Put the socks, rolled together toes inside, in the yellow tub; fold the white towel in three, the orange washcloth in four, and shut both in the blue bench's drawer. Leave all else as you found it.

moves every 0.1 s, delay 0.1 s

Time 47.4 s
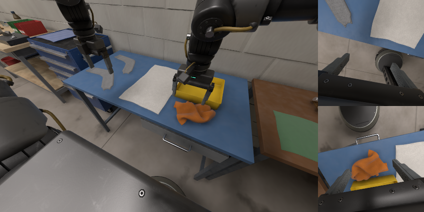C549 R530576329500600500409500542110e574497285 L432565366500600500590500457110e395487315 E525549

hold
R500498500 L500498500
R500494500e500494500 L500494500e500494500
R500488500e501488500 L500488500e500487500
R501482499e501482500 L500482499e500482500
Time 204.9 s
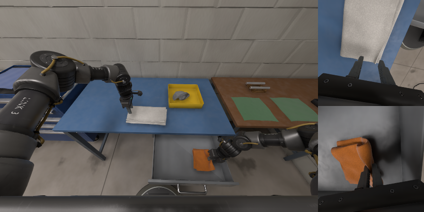C548 R589700306482598501598518498008e638582289 L450644371500600500499500400040e416545329 E500548

R513505499e498500503
R504501500e499499502
R501500500500500499500
R500500500
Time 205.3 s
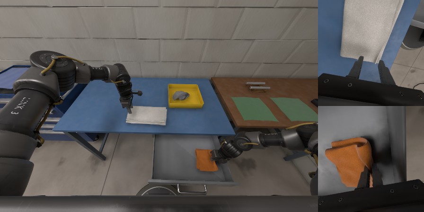C548 R594701306487599501599513498008e637582289 L450643371500600500499500400040e416544329 E500548

R500500500500500500522
R500500500500500499500
R502500500500500498500
R503499500500500497500
R505498500500500496500e500502499
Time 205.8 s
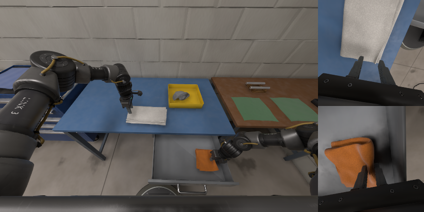C548 R594701306488599501599512498027e637582290 L450644371500600500499500400040e416544329 E500548

R509497500500500493500e501503497
R513495499500500492500
R510488499500500494500
R505479500500501497500
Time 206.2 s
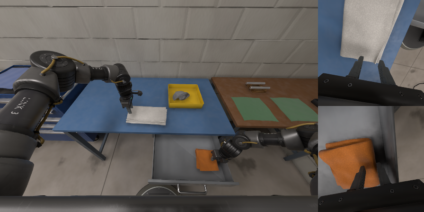C548 R598700306497600501600503498030e638582289 L450643371500600500499500400040e416544329 E500548

R498470500499505499500
R493463501499510500500
R488457502500516500500
R486453502500521500500
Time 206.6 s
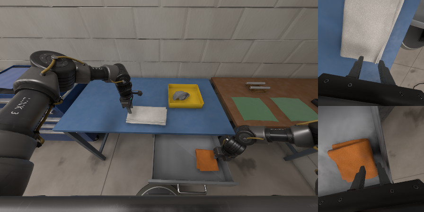C548 R598688306499600500600501490030e641575288 L450643371500600499499499400040e416544329 E500548

R484451503500523500500e501475508
R485453503499522500500
R491471501499514499500
R496490500
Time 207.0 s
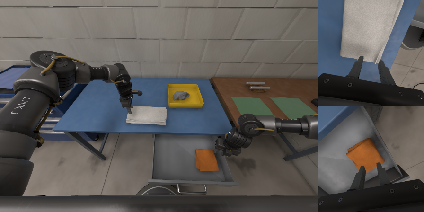C548 R592667307499600501592501460030e642565290 L450643371500600499499500400040e416544329 E500548

hold
hold
R500500500
hold
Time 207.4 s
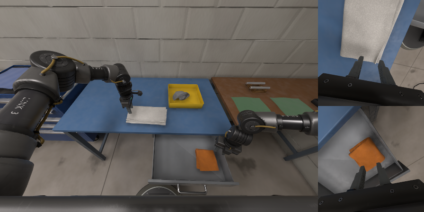C548 R591665307500600501590500455030e641564291 L450643371500600499499500400040e416544329 E500548

R499499500
R499499501
hold
hold
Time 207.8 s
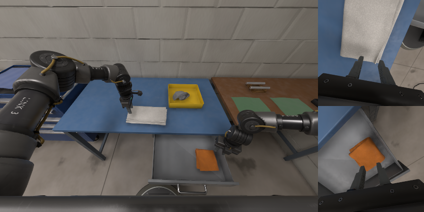C548 R591664307500600500590500456030e641564292 L450643371500600500499500400040e416544329 E500548

hold
R478488509500510501522
R457476519500520501500
R449472524500524500500
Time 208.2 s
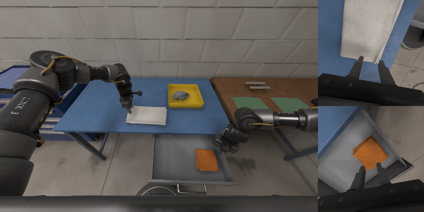C548 R584661310499600501585501447031e638564295 L450643371500600500499500400040e415544329 E500548

R448474526500524499500e453484546
R448477528500523500500e449481543
R449482529499521500500e449478538
R451488532499518500500e448484532
